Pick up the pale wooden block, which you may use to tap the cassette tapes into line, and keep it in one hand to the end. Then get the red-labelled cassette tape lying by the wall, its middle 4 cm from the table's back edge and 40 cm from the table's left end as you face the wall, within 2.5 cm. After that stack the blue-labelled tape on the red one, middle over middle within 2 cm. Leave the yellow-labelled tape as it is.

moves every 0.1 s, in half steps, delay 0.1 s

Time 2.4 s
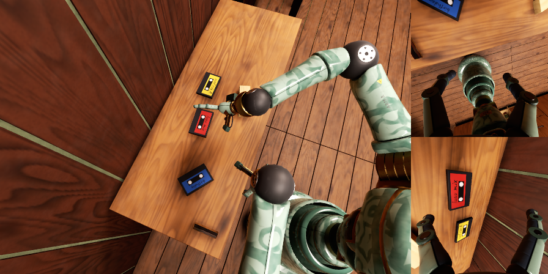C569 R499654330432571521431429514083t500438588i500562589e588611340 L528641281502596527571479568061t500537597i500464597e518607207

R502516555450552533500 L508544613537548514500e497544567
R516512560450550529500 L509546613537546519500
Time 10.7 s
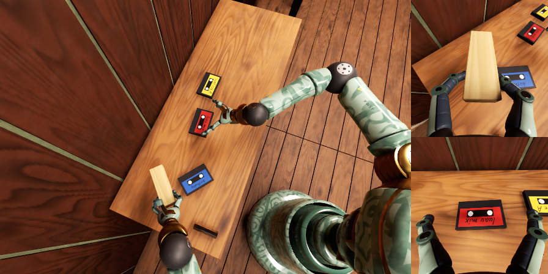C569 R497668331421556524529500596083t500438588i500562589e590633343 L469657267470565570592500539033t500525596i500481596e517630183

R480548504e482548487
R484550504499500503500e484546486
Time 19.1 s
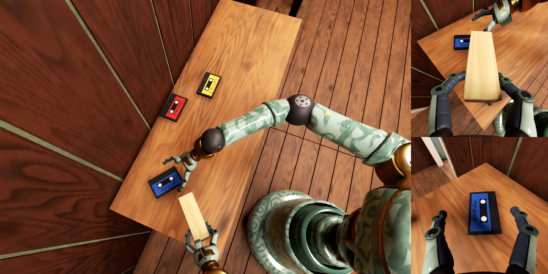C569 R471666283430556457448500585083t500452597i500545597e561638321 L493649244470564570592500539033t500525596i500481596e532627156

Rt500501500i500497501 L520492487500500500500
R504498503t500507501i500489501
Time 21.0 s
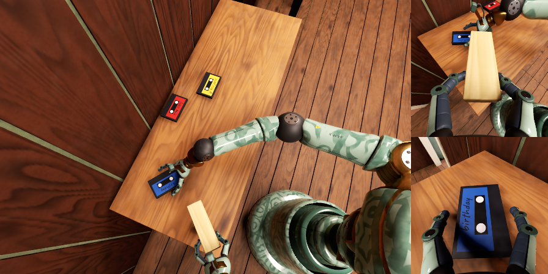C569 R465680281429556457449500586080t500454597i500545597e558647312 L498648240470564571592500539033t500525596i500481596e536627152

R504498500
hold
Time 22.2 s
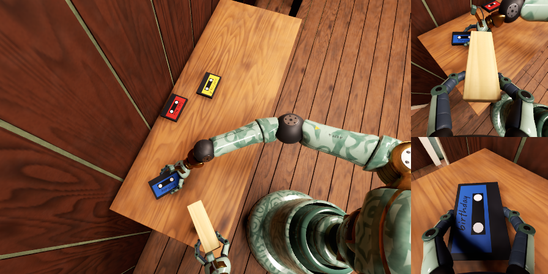C569 R465680280429556457449500586058t500464597i500533597e558647312 L498648240470564571592500539033t500525596i500481596e536627152

hold
R504492500
R504484503t500523497i500465491
R506464508500504500500
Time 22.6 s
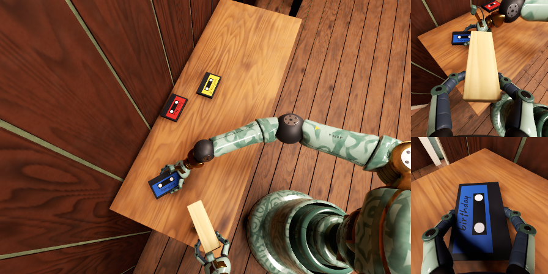C569 R465679280429556457449500586058t500465597i500534597e558646313 L498648240470564571592500539033t500525596i500481596e536627152

R511448517501508497500e503460523
R521458543503518492500
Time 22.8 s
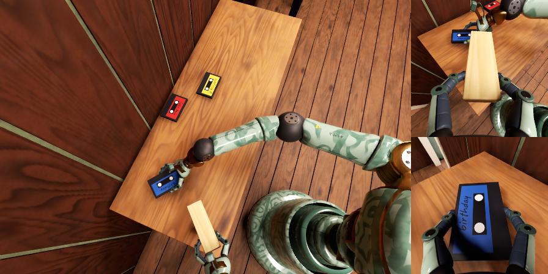C569 R466675282428556459450500587058t500465597i500534597e558642315 L498648240470564571592500539033t500525596i500481596e536627152

R530478570503530489500
R533490580502536490500
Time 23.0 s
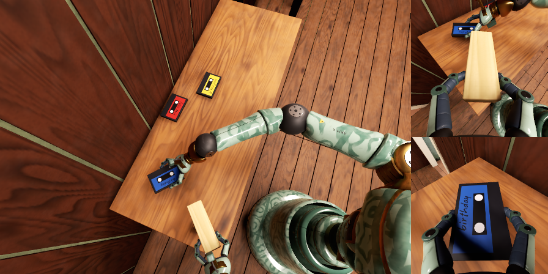C569 R468672288427559466458501591058t500465597i500534597e561638321 L498648240470564571592500539033t500525596i500481596e536627152

R534492582503538492500
R534492582503538494500
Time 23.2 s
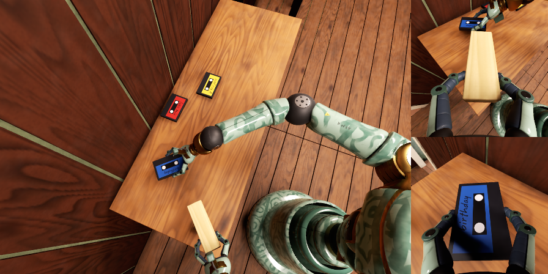C569 R471671297425562476471501596058t500465597i500534597e565635326 L498648240470564571592500539033t500525596i500481596e536627152

R534494582503538496500
R533494580502538499500e531492529
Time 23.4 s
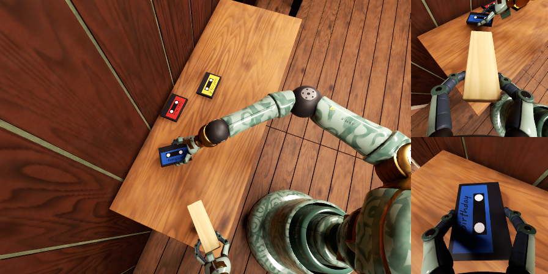C569 R474670306424564488484500599058t500465597i500534597e569634330 L498648240470564571592500539033t500525596i500481596e536627152

R533494580501538502500e530494527
R533494580500538504500e531500524 Le495494503
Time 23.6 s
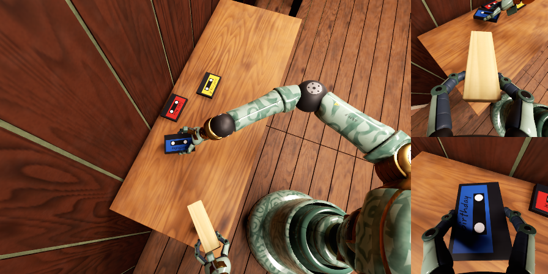C569 R477670313423564497495499600058t500465597i500534597e571634331 L498648240470564571592500539033t500525596i500481596e536627152

R533496580501538506500e529506521
R532496578502538508500e530510518
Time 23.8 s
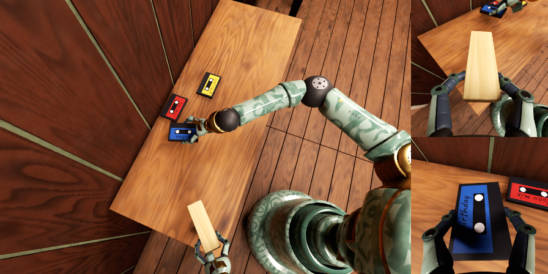C569 R481669324423562511513499599058t500465597i500534597e576634336 L498648240470564571592500539033t500525596i500481596e536626152

R530496575501534511500e526512516
R523496560500526509500e522510511
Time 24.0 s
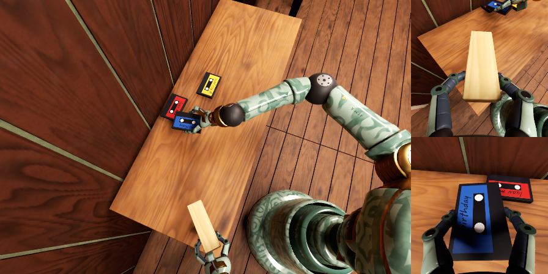C569 R484669333423560522527499596058t500465597i500534597e580635338 L498648240470564571592500539033t500525596i500481596e536626152

R518496543501518506500e513506507
R509498522502510504500e504500503
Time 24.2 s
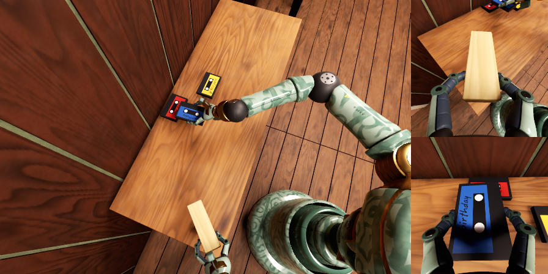C569 R486669339423557529535500594058t500465597i500534597e582636339 L498648240470564571592500539033t500525596i500481596e536626152

R505498506501504502500e497500499
hold
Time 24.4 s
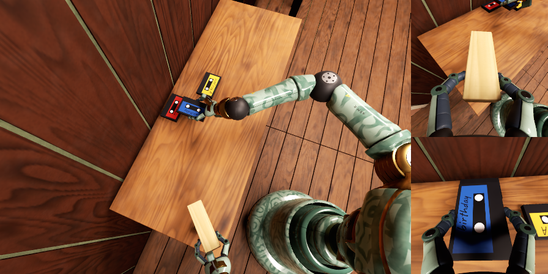C569 R487669341424556531538500593058t500465597i500534597e582635339 L498648240470564571592500539033t500525596i500481596e536626152

R502498499
R498500501
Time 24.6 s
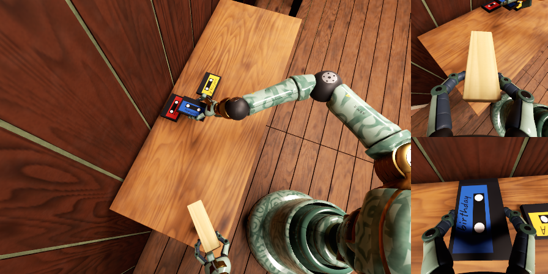C569 R487669341424556532538500592058t500465597i500534597e582635339 L498648240470564571592500539033t500525596i500481596e536626152

R485504506
R468508512
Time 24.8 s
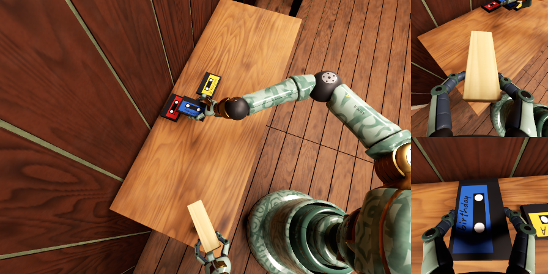C569 R486669341424556532538500592058t500465597i500534597e580636338 L498648240470564571592500539033t500525596i500481596e536626152

R454514520500498500500
R446518522
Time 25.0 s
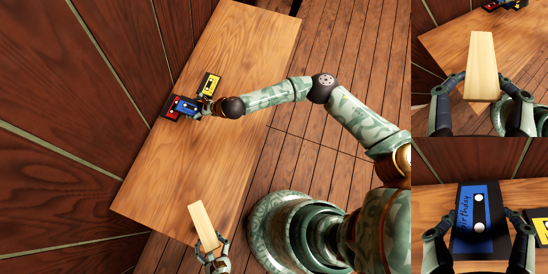C569 R483670342424556532538500592058t500465597i500534597e578636337 L498648240470564571592500539033t500525596i500481596e536626152

R449520520500498500500
R459518517
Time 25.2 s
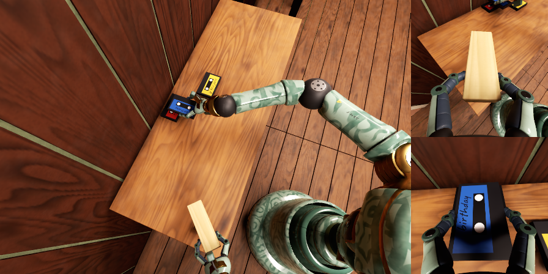C569 R475673345423556531537500593058t500465597i500534597e570638330 L498648240470564571592500539033t500525596i500481596e536626152

R477518512
R493518504
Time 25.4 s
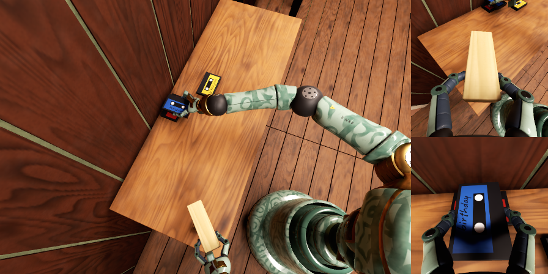C569 R472675347423557530537500593058t500465597i500534597e567639328 L498648240470564571592500539033t500525596i500481596e536626152

R501510502 L503498501
hold
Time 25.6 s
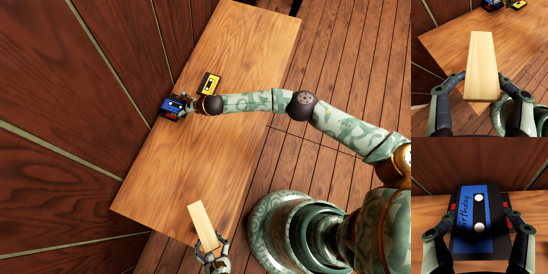C569 R470677347423556530537500593058t500465597i500534597e566640326 L498648240470564571592500539033t500525596i500481596e536626152

hold
hold
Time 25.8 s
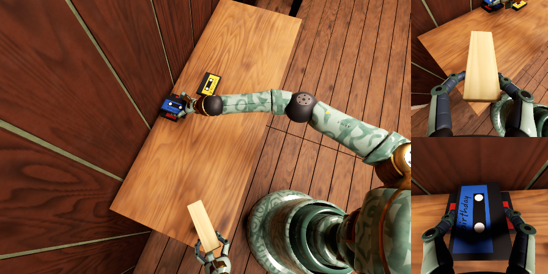C569 R470677347423556530537500593058t500465597i500534597e565640325 L498648240470564571592500539033t500525596i500481596e536626152

hold
R505498497
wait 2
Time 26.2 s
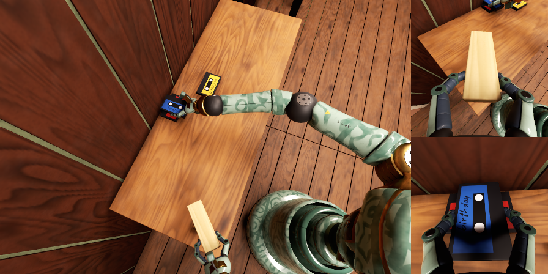C569 R470677347423556530537500593058t500465597i500534597e565640325 L498648240470564571592500539033t500525596i500481596e536626152

hold
Rt500512499i500481498
Rt500499500i500500501
Rt500498500i500502500
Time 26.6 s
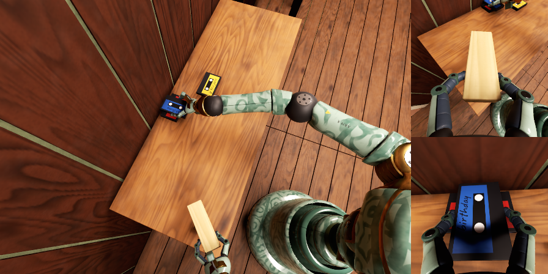C569 R470677347423556530537500593060t500464597i500534597e565640325 L498648240470564571592500539033t500525596i500481596e536626152

Rt500496500i500504500
Rt500492500i500508500
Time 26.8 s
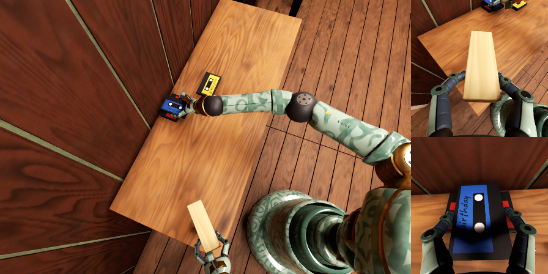C569 R470677347423556530537500593063t500462597i500536597e565640325 L498648240470564571592500539033t500525596i500481596e536626152

Ri500508500
Rt500496500i500505500
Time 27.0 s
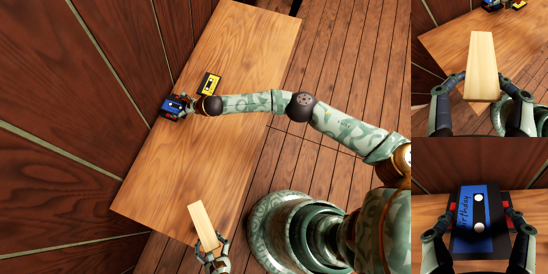C569 R470677347423556530537500593075t500456597i500542597e565640325 L498648240470564571592500539033t500525596i500481596e536626152

hold
R507488496t500501500
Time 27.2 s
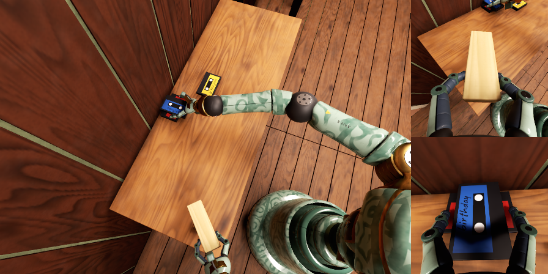C569 R470677347423556530537500593077t500455597i500544597e565640325 L498648240470564571592500539033t500525596i500481596e536626152

R513468495
R525452491e524472528
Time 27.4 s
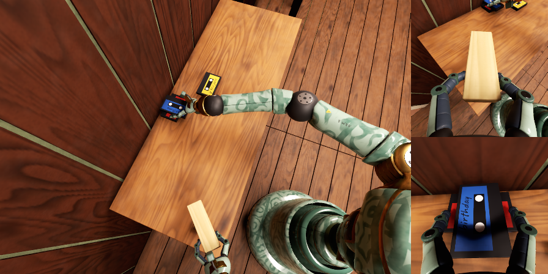C569 R471674347423556530537500593077t500456597i500543597e567639327 L498648240470564571592500539033t500525596i500481596e536626152

R540444486e538466539
R555444480e550470544
